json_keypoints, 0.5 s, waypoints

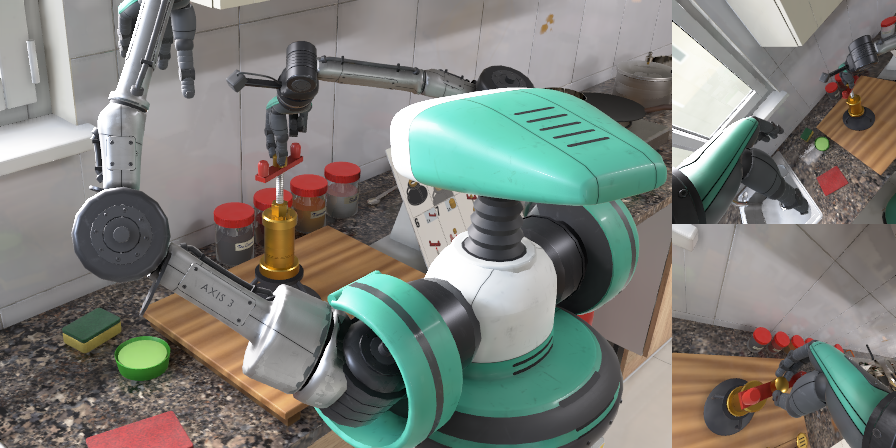R 574 -155 372, 1 0 -100, 85 -53 1, 19, tips 14 30 124, 24 62 125, 6 64 126, -10 42 56, -22 41 51. L 402 183 633, 0 -1 -100, -96 29 0, 96, tips 15 12 123, 21 -106 124, 4 -106 125, -13 -107 122, -28 -104 102. Base. Camera -456 780 972, 61 -64 -47, -71 -70 4
{"right": {"points": [572.8, -155.5, 492.2, 557.7, -144.7, 372.1, 590.3, -165.2, 372.3], "thumb": [13.6, 29.6, 124.2], "index": [23.5, 62.4, 124.7], "middle": [6.5, 64.0, 125.5], "ring": [-10.0, 41.8, 56.3], "little": [-21.6, 41.4, 51.3]}, "left": {"points": [402.4, 183.9, 752.9, 347.0, 199.7, 632.7, 457.9, 165.6, 633.1], "thumb": [15.1, 12.0, 123.1], "index": [21.1, -105.7, 124.2], "middle": [4.0, -106.2, 125.3], "ring": [-12.5, -106.9, 121.5], "little": [-28.1, -104.4, 102.2]}, "base": [0.0, 0.0, 0.000]}

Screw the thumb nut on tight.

{"right": {"points": [573.9, -155.4, 492.9, 551.0, -158.4, 373.0, 595.5, -152.6, 372.8], "thumb": [13.9, 26.0, 124.7], "index": [23.7, 66.4, 124.8], "middle": [6.5, 68.0, 125.8], "ring": [-9.7, 41.6, 56.3], "little": [-21.3, 41.4, 51.3]}, "left": {"points": [402.3, 183.3, 753.1, 346.9, 199.0, 632.9, 457.8, 164.9, 633.3]}, "base": [0.2, 0.0, 0.000]}
